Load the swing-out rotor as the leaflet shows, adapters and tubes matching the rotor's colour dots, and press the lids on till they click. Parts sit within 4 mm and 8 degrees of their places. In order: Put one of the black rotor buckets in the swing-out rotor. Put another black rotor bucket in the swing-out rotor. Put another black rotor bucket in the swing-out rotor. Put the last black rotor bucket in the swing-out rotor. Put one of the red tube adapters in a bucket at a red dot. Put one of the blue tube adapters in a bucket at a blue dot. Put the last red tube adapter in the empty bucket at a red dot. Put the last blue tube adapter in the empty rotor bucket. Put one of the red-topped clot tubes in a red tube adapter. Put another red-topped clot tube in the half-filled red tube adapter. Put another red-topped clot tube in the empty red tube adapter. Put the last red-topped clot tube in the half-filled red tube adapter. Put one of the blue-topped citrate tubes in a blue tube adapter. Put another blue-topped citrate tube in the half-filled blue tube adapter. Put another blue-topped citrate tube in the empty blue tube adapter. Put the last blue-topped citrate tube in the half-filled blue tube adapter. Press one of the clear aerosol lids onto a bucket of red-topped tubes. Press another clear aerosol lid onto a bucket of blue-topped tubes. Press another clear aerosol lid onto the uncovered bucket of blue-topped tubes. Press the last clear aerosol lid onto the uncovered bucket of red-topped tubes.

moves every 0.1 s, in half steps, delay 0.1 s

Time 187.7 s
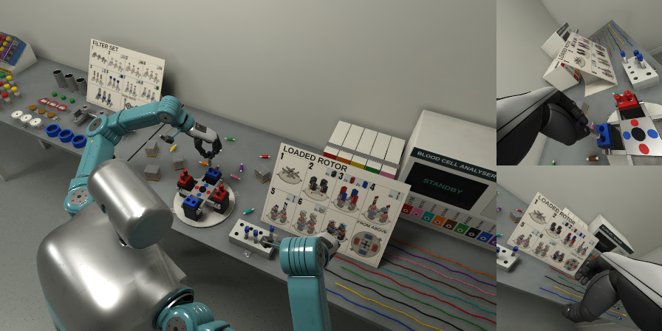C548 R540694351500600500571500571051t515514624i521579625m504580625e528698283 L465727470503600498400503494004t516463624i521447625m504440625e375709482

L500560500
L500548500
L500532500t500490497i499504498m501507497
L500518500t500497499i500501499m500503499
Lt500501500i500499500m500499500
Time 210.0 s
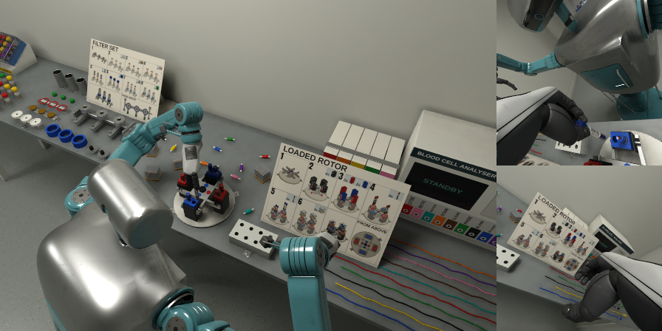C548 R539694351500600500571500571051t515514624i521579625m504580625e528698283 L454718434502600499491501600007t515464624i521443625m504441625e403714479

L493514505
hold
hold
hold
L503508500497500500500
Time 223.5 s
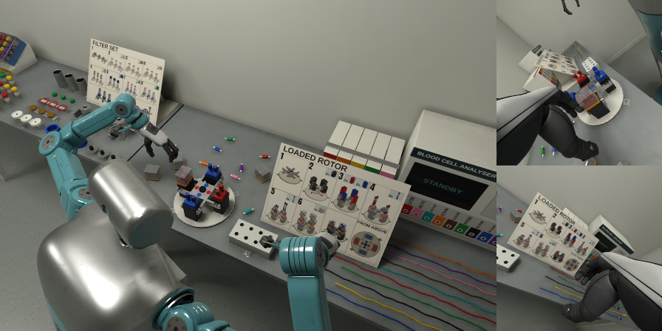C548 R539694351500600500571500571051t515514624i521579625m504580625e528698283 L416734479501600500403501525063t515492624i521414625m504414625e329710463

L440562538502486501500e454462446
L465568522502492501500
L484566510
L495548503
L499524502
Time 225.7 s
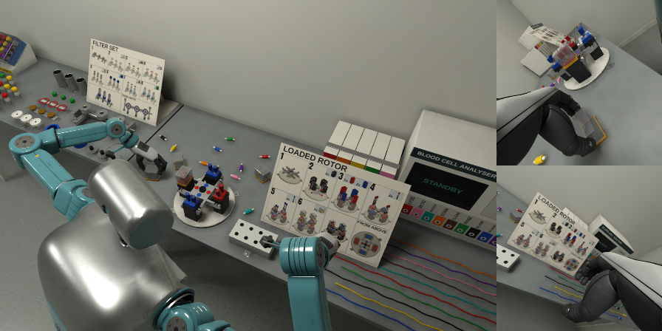C548 R540694351500600500571500571051t515514624i521579625m504580625e528698284 L405762485500600500401500515047t515485624i521423625m504422625e322704455

L501460498t503467491i499522495m500513497
L508434485501502498500
L516416464500506500500
L529416437498508499500
L540430412498512499500
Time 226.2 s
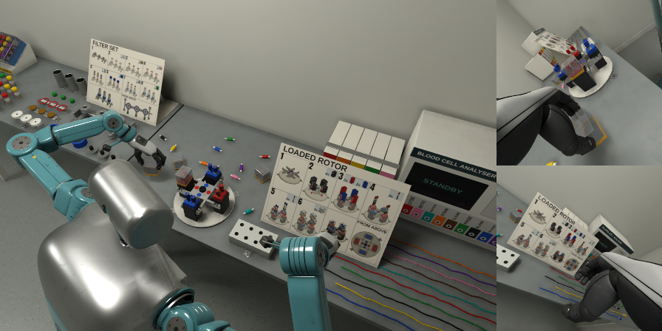C548 R539694351500600500571500571051t515514624i521579625m504580625e528698284 L407749482500600501401500517046t515484624i521423625m504423625e322704454

L550442400500516500500
L560450398500516500500
L570452405498516499500e586562586
L579450413498516499500e630566601
L589448423498516499500
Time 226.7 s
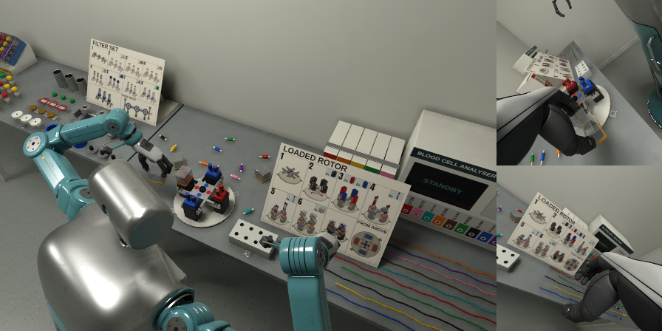C548 R539694351500600500571500571051t515514624i521579625m504580625e528698283 L423732455501600501405500531046t515484624i521423625m504423625e340715471

L598450431499516502500
L598454440499514502500
L590464449500514500500
L570488460498512499500
L544522474
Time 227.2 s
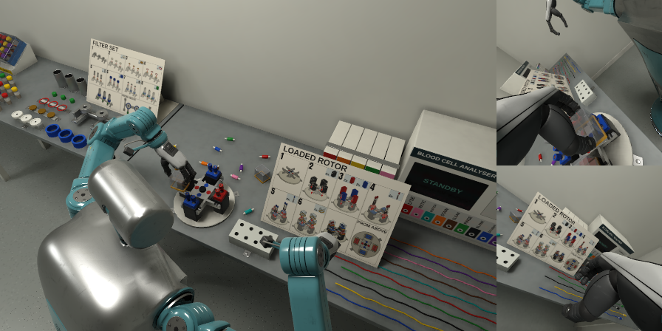C548 R540694351500600500571500571051t515514624i521579625m504580625e528698283 L445721440500600501409499542046t515484624i521423625m504423625e376716483

L522544490500502497500
L508550497
L501548498t502468491
L500546500
L499534502
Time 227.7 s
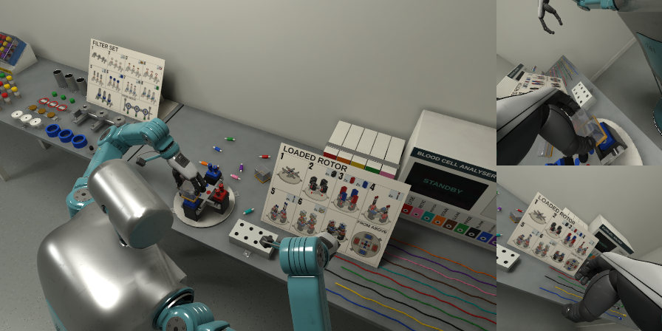C548 R540694351500600500571500571051t515514624i521579625m504580625e528698283 L451732436501600501411500545046t515484624i521423625m504423625e379723482

hold
L500504500
hold
hold
hold
L498504499499502502500
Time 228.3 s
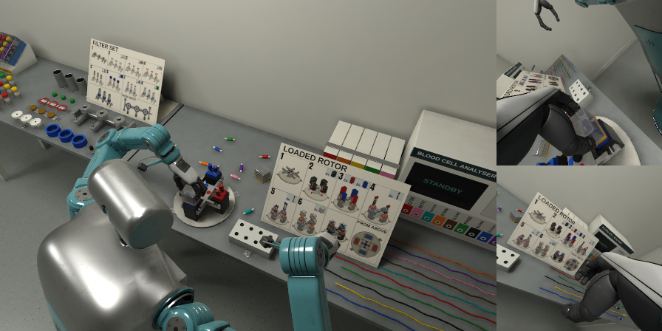C548 R540694351500600500571500571051t515514624i521579625m504580625e528698283 L451735437501600501411500545046t515484624i521423625m504423625e378724482

L497508500497504503500
L497510500
L498510499
L498512499
L500512500
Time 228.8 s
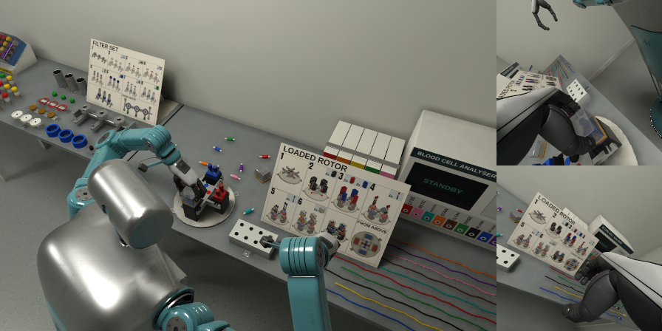C548 R540694351500600500571500571051t515514624i521579625m504580625e528698283 L450738436499600499411500546046t515484624i521423625m504423625e377725482

L502512501
L500512500
L500508500t501468491
hold
L500500500
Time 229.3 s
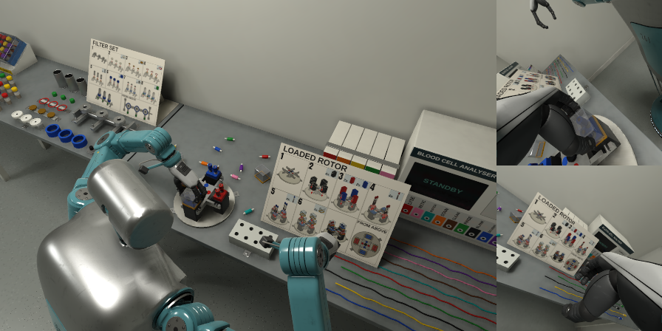C548 R539694350500600500571500571051t515514624i521579625m504580625e528698283 L451740436500600499411500546046t515484624i521423625m504423625e377726482

hold
hold
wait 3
L500508500t502465490i500523494
L500516500t503464489i500525494m501514496
L500522500t503463489
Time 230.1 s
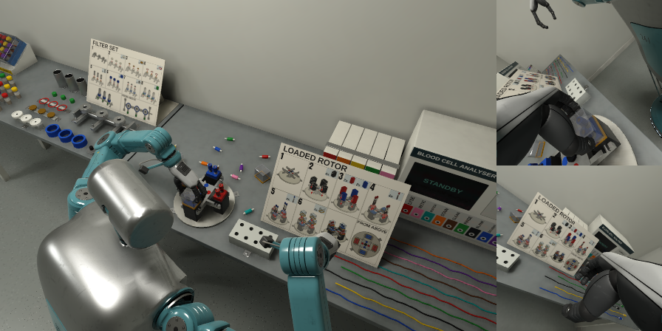C548 R539694350500600500571500571051t515514624i521579625m504580625e528698283 L450740436500600499411500546046t514484624i521424625m504423625e376727482

L500526500
L499526502t505463489m500513497
L499526502
hold
hold
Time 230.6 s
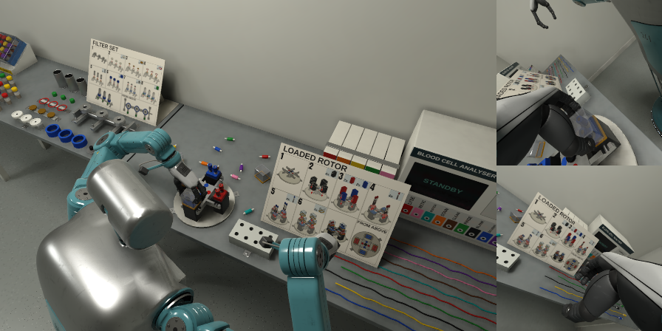C548 R539694350500600500571500571051t515514624i521579625m504580625e528698283 L451740436501600500411501546046t514484624i522424625m504423625e376727481

L499512502
L499502502t503471493i499518496m500510498
L500500500t501490499i499506499m500504499
L500500500t500501500i500499500m500500499
Lt500501500m500499500
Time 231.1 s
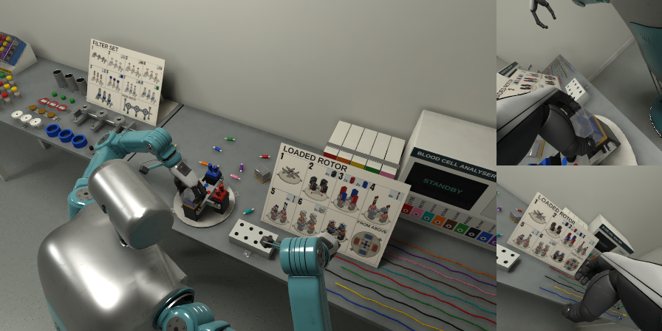C548 R540694351500600500571500571051t515514624i521579625m504580625e528698283 L451740436499600499411500547047t514485624i522424625m504422625e377727482

Lt500501500i500499500m500499500
Lt500502500i500498500m500498500
Lt500506500i500495500m500494500
Lt501505500i500493500m500493500
Lt501503500i500496500m500496500
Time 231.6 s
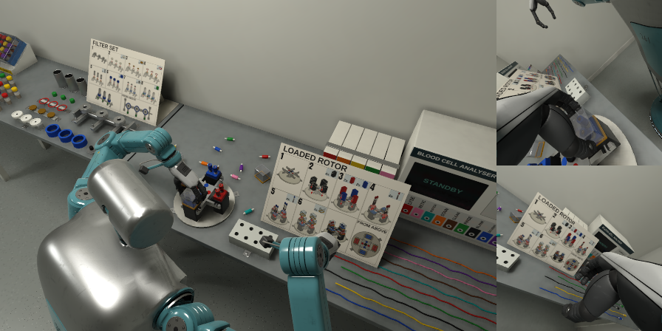C548 R539694351500600500571500571051t515514624i521579625m504580625e528698283 L451740436499600499411500546059t514491624i522418625m504416625e377727482

Lt501500500m500500501
L500486500t501499500i499500500
L500462500m500501500
L498438506500498500500t500495500i499504500m500504500
L493424520502494501500t501490500i500506500m500503499
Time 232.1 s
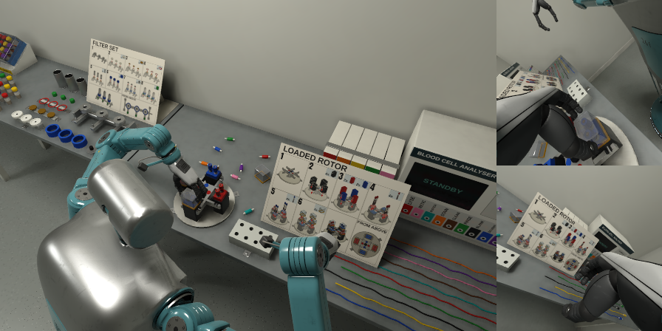C548 R540694351500600500571500571051t515514624i521579625m504580625e528698283 L450733437500600499411500546058t515490624i521417625m504417625e379723482

L485436545500484500500t500498500i500502500m500502500
L475468574500476500500t500492500i500505500m500503500
L467498599500468500500t500502500i500500501m500501500
L462516610500462500500t500501500
L461526615502460501500i500498500
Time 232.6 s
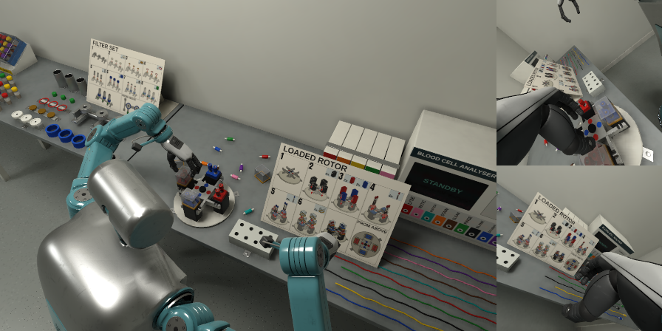C548 R540694351500600500571500571051t515514624i521579625m504580625e528698283 L444726457500600499403500524049t515485624i521421626m504420625e366720481

L459528616502460501500
L459528616503460500500
L459528616503462500500
L461532612502462501500
L463540606502464501500
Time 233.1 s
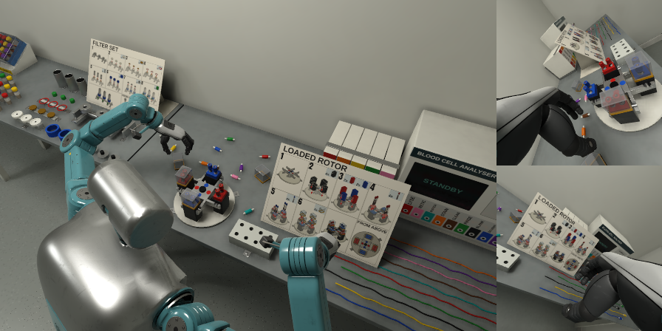C548 R539694351500600500571500571051t515514624i521579625m504580625e528698283 L433733488499600499401499489051t515486624i521420625m504420625e348720476

L472552587503470500500
L480564559501480498500
L489566533500488500500
L495560514
L499542504
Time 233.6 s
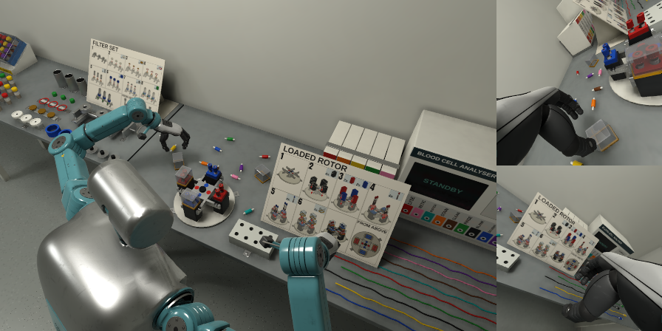C548 R540694351500600500571500571051t515514624i521579625m504580625e528698283 L428749502499600499404499472051t515486624i521420625m504420625e341721472

L500520500
hold
L501500498
hold
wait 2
L501520498501506498500
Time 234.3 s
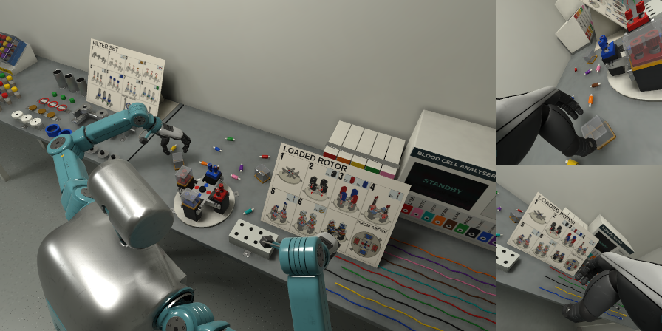C548 R540694351500600500571500571051t515514624i521579625m504580625e528698283 L428751502499600500404499472051t515486624i521420625m504420625e341721471

L501540498501512498500
L501548498501510498500
L500542500t500497500i500503500m500502500
L500528500t500495500i500505500m500505500
L500514500t500495500i500505500
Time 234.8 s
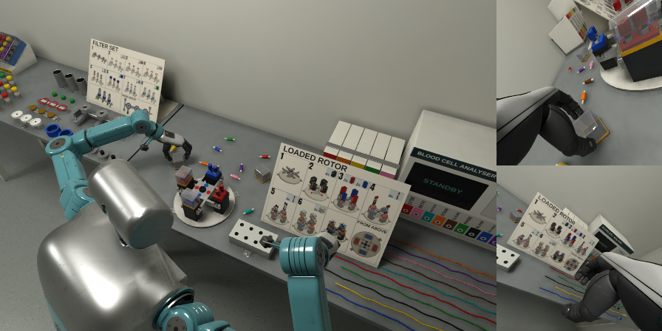C548 R540694351500600500571500571051t515514624i521579625m504580625e528698283 L429761502501600501402501478046t515484624i521422625m504422625e339722470

Lt500496500i500505500m500505500
L500502500t500496500i500505500m500504500
Li500505500m500504500
Lt500501500i500502500m500504500
Lt500495499i500504499m500501500
Lt501482496i500511497m500504499
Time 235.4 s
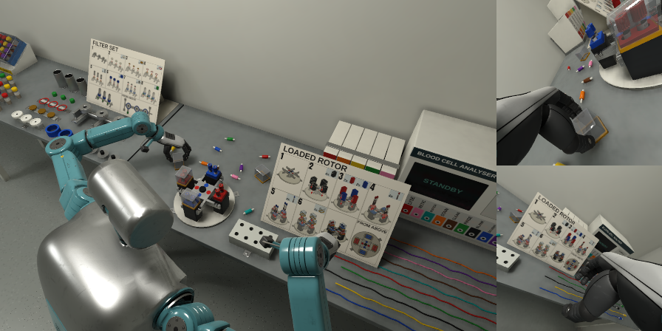C548 R540694351500600500571500571051t515514624i521579625m504580625e528698283 L429762502501600501402501478038t515481624i521428626m504428625e339722470

Lt502470491i500518495m500507497
L500486500t503468490i499520494m500509497e503490503
L500460500t503468490i499521494m500511497
L505432494500496500500
L516410485498490499500
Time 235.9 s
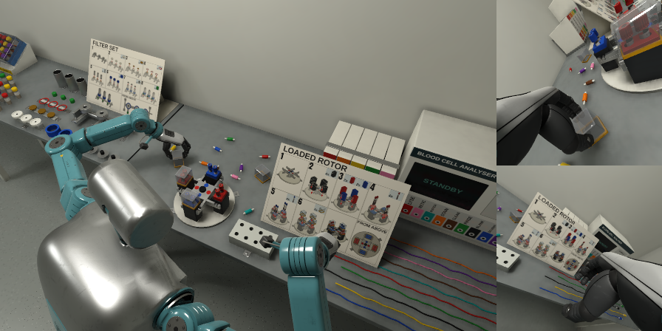C548 R540694351500600500571500571051t515514624i521579625m504580625e528698283 L429756502500600501403501478034t515478624i521429625m504429625e339720471

L535402472500478500500
L554408457500464500500
L571420443500452500500
L583434432500446500500
L590442428498440499500
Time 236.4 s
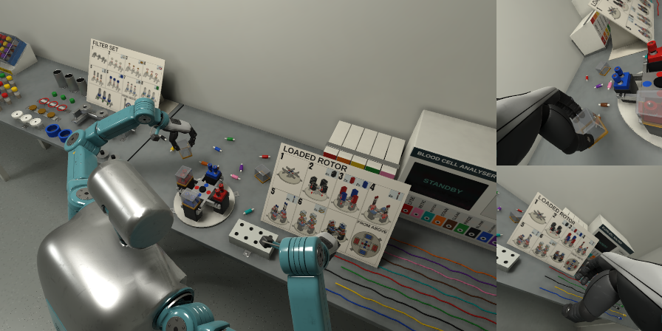C548 R539694351500600500571500571051t515514624i521579625m504580625e528698283 L444732489500600501416501446034t515478624i521430625m504429625e361721480

L594446426498438499500e650448523
L589452429498442499500e634416505
L577460437500448500500e613408490
L558484452501460498500e578426484
L538518469501474498500e539460489
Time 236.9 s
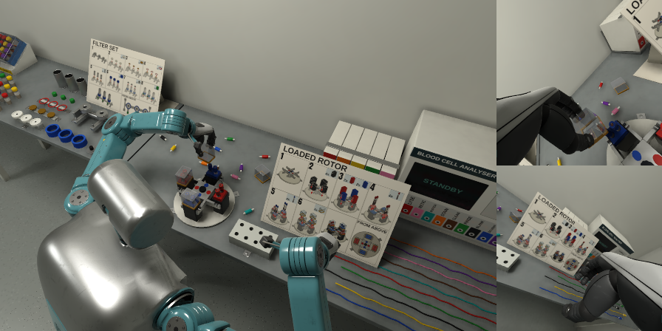C548 R540694351500600500571500571051t515514624i521579625m504580625e528698283 L464721473500600501448501414034t515478624i521430625m504429625e389706482

L519544485498488499500e511490496
L507552495498496499500e492496501
L502548501e485498502
L499544502e487504502
L500534500e493506502
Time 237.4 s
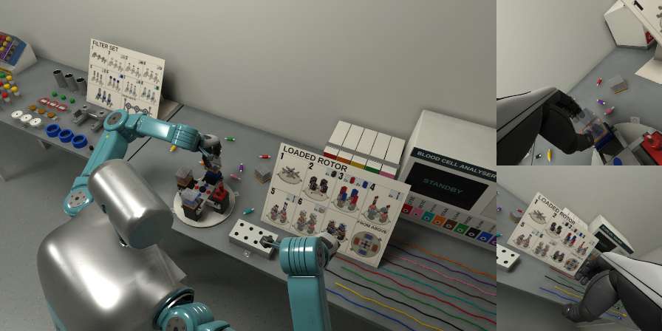C548 R540694351500600500571500571051t515514624i521579625m504580625e528698283 L467732470501600501456501410034t515478624i521430625m504429625e393701480

Le500504500
hold
L500500500
hold
Lt504468489
L497504500500498503500
L497508500499498504500
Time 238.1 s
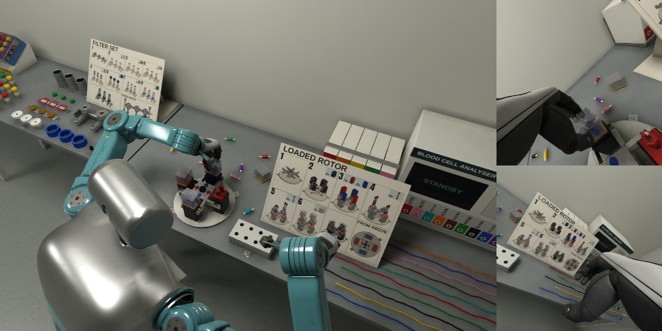C548 R540694351500600500571500571051t515514624i521579625m504580625e528698283 L468736470501600501456501410034t515478624i521430625m504429625e392702481

L497510500
L500512500
L500512500
L500512500
L500512500
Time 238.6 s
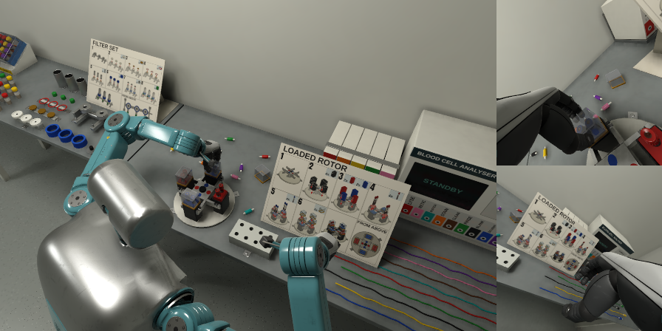C548 R540694351500600500571500571051t515514624i521579625m504580625e528698283 L467738470499600501457500410034t515478624i521429625m504429625e392703481

L500510500
L500506500
L500506500
hold
L500500500
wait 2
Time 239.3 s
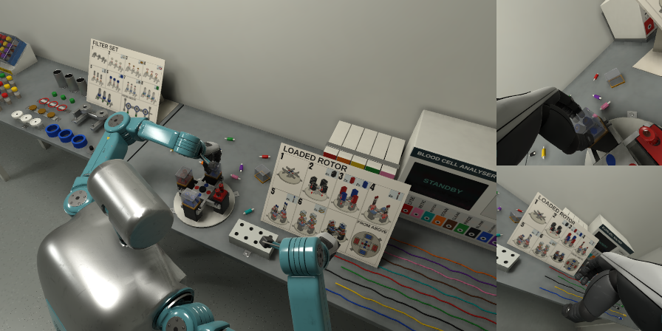C548 R540694351500600500571500571051t515514624i521579625m504580625e528698283 L467740470499600501457500410034t516478624i521429625m504429625e392704481

hold
hold
hold
L500508500
L500516500t504466488i499523492m500512495
L500522500t504465487i499524492m500513495
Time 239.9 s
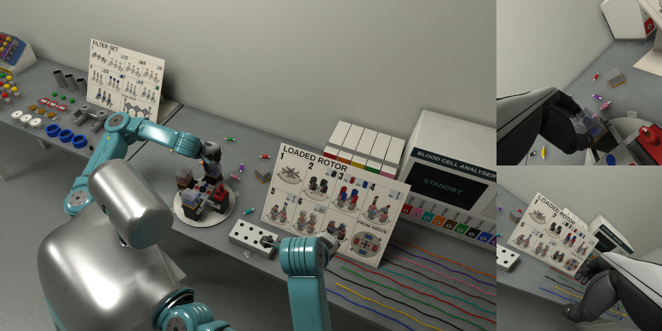C548 R539694351500600500571500571051t515514624i521579625m504580625e528698283 L467740470499600501457500410034t516478624i521429625m504429625e392704481

L499528502
L499528502t503464487m500511497
hold
hold
L499532502t505457481i500529489m501514495
L499536502t505455480i500530488m501515495
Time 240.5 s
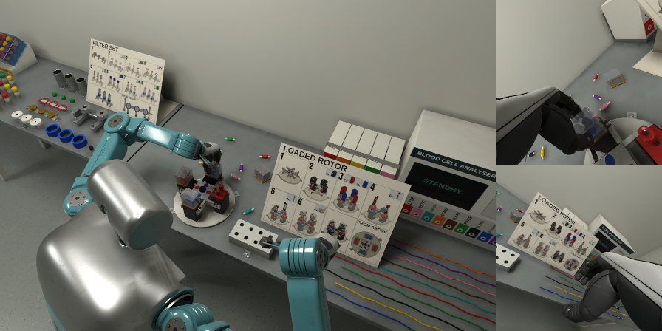C548 R539694350500600500571500571051t515514624i521579625m504580625e528698283 L467740470500600501457501410033t515478624i521430625m504429624e392705481

hold
hold
hold
hold
L503530497
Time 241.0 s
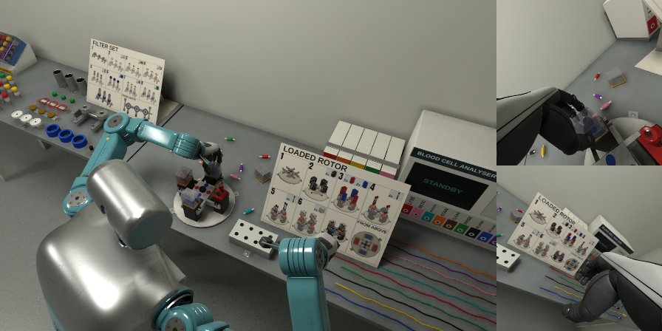C548 R539694350500600500571500571051t515514624i521579625m504580625e528698283 L467740471500600501458501409033t517479624i529432625m505431624e392705481

L503516497t504453479i491527490
L504502498t503463487i492522492m500510497
L503500500t501487497i498507498m500504499
L500498500t501501500i505501500m501500500
Lt501502500i504500500m500499500
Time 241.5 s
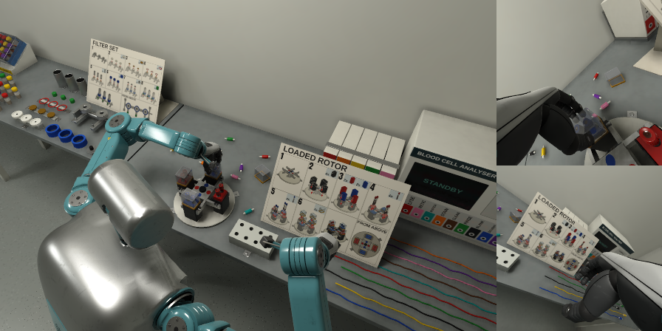C548 R540694351500600500571500571051t515514624i521579625m504580625e528698284 L467740470499600500457500410035t516480624i526430625m505429624e393704481

Lt501502500i503499500m500499500
L501500498t501501500i502498500m500498500
Lt500505500i500494500m500494500
Lt499504500i497493500m500494500
Lt499502500i495495500
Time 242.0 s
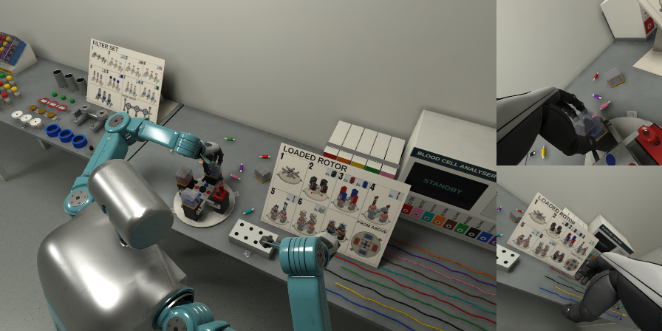C548 R539694351500600500571500571051t515514624i521579625m504580625e528698283 L467740470499600501457500410044t516485624i529426625m505425624e393704481

Lt499499500i494498500m499499501
Li495499500m499500501
L500492500
L500468500i498500500e498472496
L504448501t500501500i499498500m500498500e499452492
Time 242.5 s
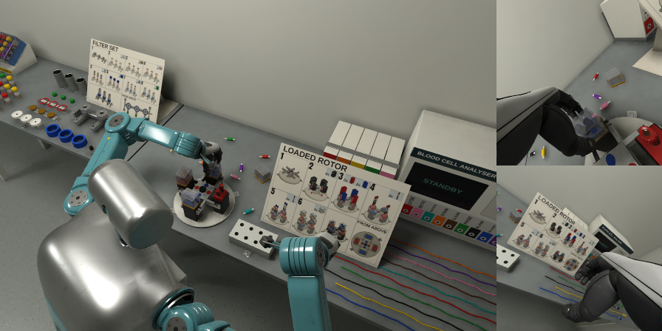C548 R540694351500600500571500571051t515514624i521579625m504580625e528698283 L467739470499600501457500410048t515485624i522422625m504422625e393704481

L517444505500504500500e511454488
L540460512500510500500m500498500
L568492522500518500500
L591522529500524500500
L606538534500528500500
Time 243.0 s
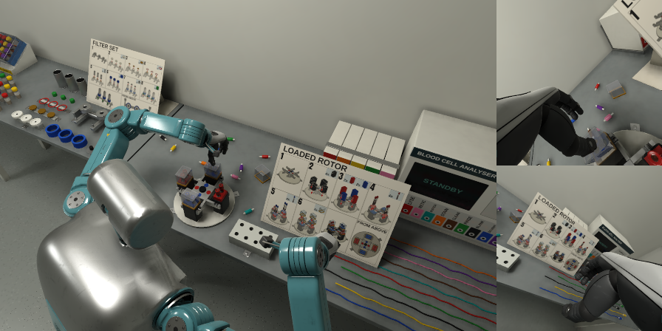C548 R539694351500600500571500571051t515514624i521579625m504580625e528698283 L478730473499600500448500414050t515486624i521420625m504420625e400698478

L614542536500530497500
L617544536500530497500e568524477
L610546535501528498500
L594552529501524498500
L569558521500518497500
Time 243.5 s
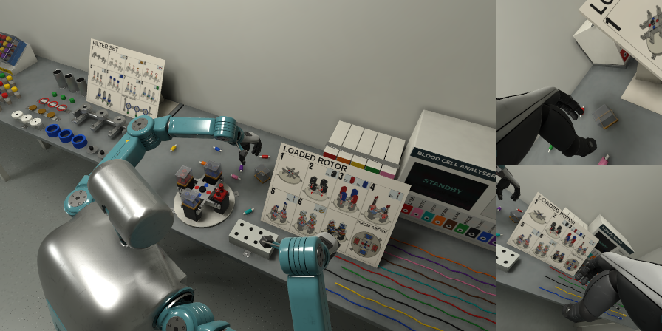C548 R540694351500600500571500571051t515514624i521579625m504580625e528698284 L506741482498600500428499430050t515486624i521420625m504420625e419704471

L539558513501510496500
L516548506
L504528501
hold
L500500500500500500500
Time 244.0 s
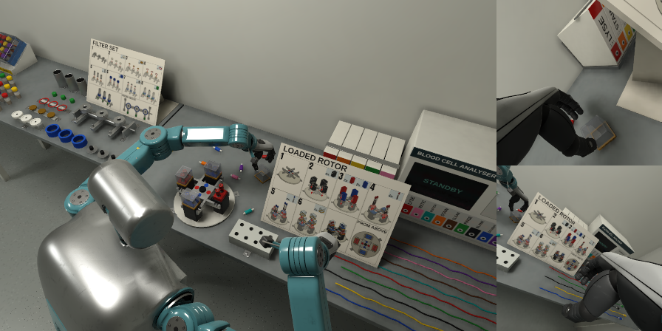C548 R540694351500600500571500571051t515514624i521579625m504580625e528698284 L514752485500600500424500435050t515486624i521420625m504420625e422710470

L500500500
L500502500
L500516500
L500534500500502500500
L501544498
L500542500500502500500t500498500i500501500m500502500
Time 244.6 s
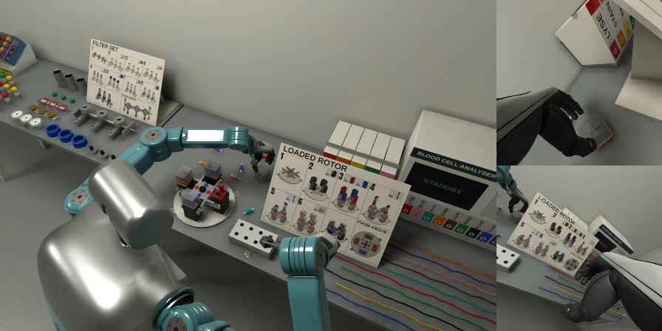C548 R540694351500600500571500571051t515514624i521579625m504580625e528698284 L514756484500600500424500436050t515486624i521420625m504420625e422713470

L500530500t500495500i500505500m500505500
L500516500t500495500m500505500
L500506500t500496500i500505500m500505500
Lt500496500i500505500m500505500
Lm500505500
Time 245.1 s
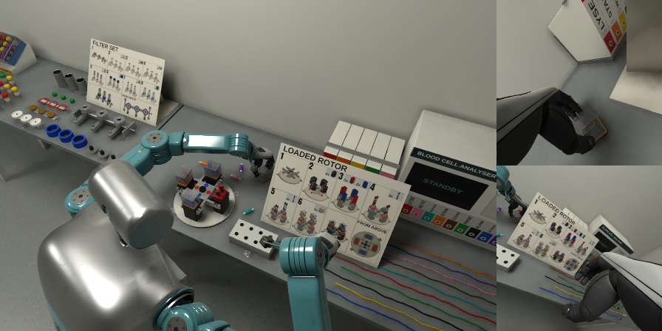C548 R540694351500600500571500571051t515514624i521579625m504580625e528698284 L514762484500600500423500436040t516481624i521426625m504426625e422716470

Lt499500500i500504500m500502500
Lt500497500i500501500
Lt501483497i500509498m500505498
Lt502471492i499516496m500509497
L500490500t503468489i499519494m500511496e497488500
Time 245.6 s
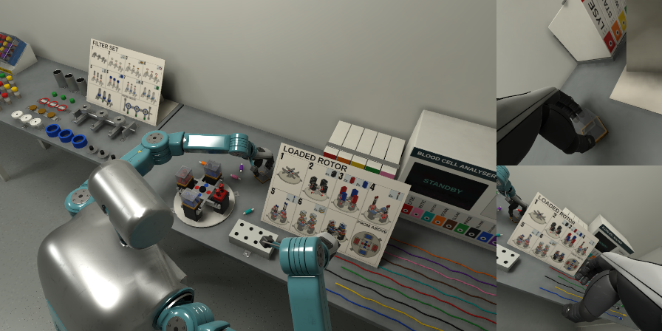C548 R540694351500600500571500571051t515514624i521579625m504580625e528698284 L514762484500600500423500436035t516479624i521429625m504428625e422716470

L498464499t503468489i499521494m500513496e497476500
L494434495500504500500e493466502
L485410484500514500500m501513496e482458508
L471400469500526500500e464454517
L450406448500544500500e445462526
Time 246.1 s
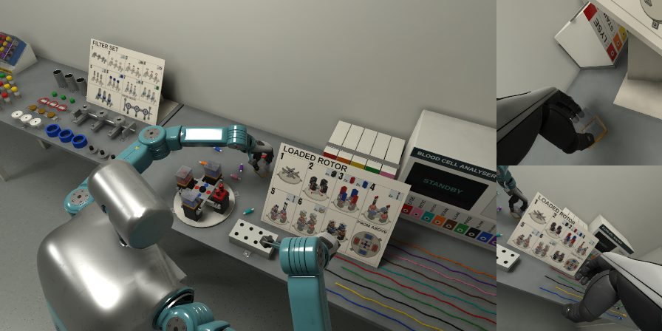C548 R540694351500600500571500571051t515514624i521579625m504580625e528698283 L513750483500600500420500439034t516477624i521429625m504429625e420709471

L430420431500558500500e430474532
L420434419500568500500e423486531
L415446412499574502500e428492525
L413450411499576502500
L415452412499574502500
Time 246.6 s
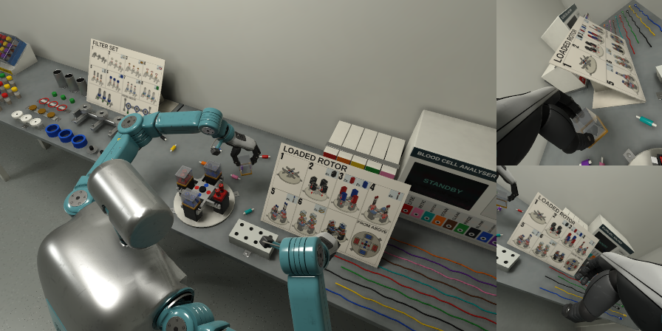C548 R540694351500600500571500571051t515514624i521579625m504580625e528698283 L493728463501600501400501494034t516477624i521429625m504429625e400702479

L420458419499568502500
L433476431499558502500
L454510452499540502500
L474540472499524502500
L491552489
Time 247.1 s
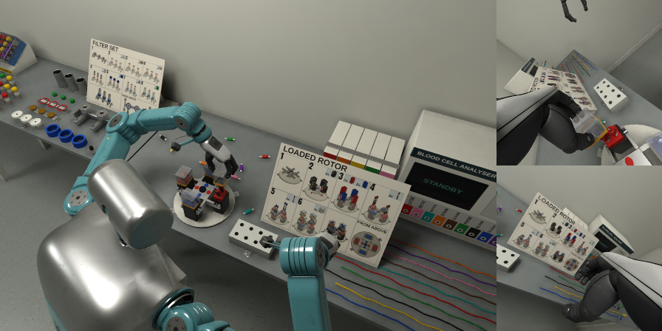C548 R539694350500600500571500571051t515514624i521579625m504580625e528698283 L476724445501600501409501542034t516477624i521429625m504429625e393706481

L497552497
L500548500e489520504
L502538501e490514502
L500520500
hold
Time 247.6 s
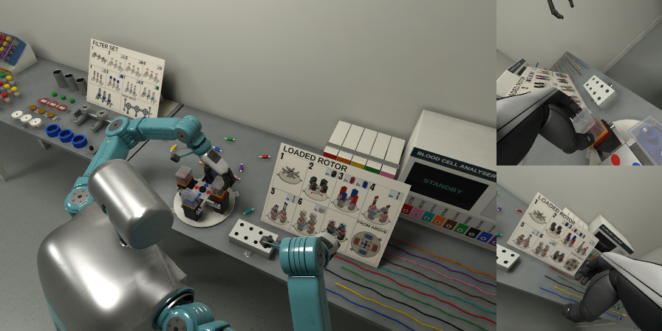C548 R540694351500600500571500571051t515514624i521579625m504580625e528698283 L475735445501600500410500544034t516477624i521429625m504429625e391711482

Lt501469490
hold
hold
L503504500498502499500
L503508500
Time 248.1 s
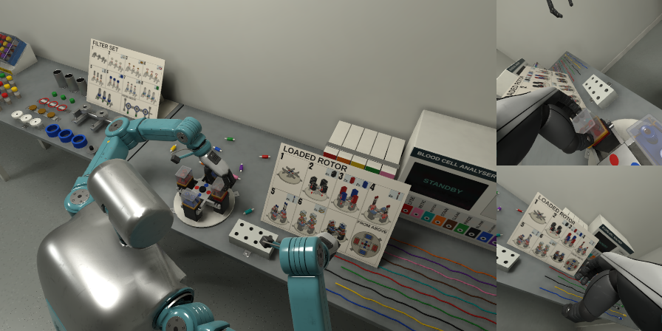C548 R540694351500600500571500571051t515514624i521579625m504580625e528698283 L475736445501600500410501544034t515478624i521429625m504429625e391711482

L502512501500502497500
L500512500
L500512500
L500510500
L500512500
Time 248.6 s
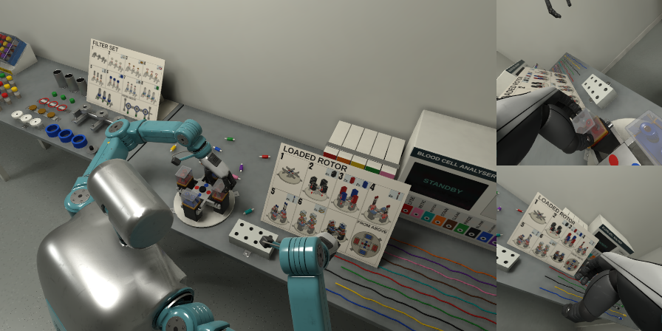C548 R540694351500600500571500571051t515514624i521579625m504580625e528698283 L475739445502600500411502546034t515478624i521429625m504429625e390713482

L500512500
L500508500
L500500500
hold
hold
